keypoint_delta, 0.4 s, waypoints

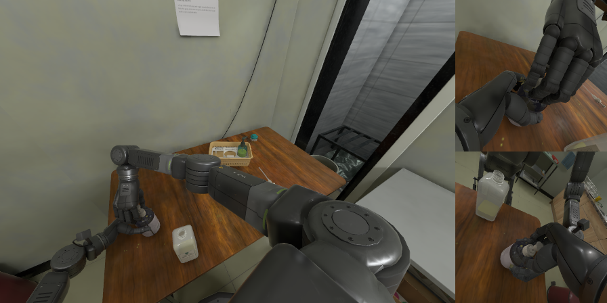R -317 542 301, 0 100 -1, 13 -1 -99, 33, tips 15 25 124, 21 72 125, 4 74 125, -13 75 121, -28 78 109. L -311 600 301, 85 42 31, 35 0 -94, 62, tips 15 -8 124, 21 -84 125, 4 -86 125, -13 -88 122, -28 -83 110. Base. Head -42 38. Camera 674, 1 63 78, 100 -2 0

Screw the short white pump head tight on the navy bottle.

R500500499497500509503500495t499494501i500503501m500501501r500500500l500499500 L500500501496499512506500486t501472496i499517498m500510499r500503500l500500500 B500500500
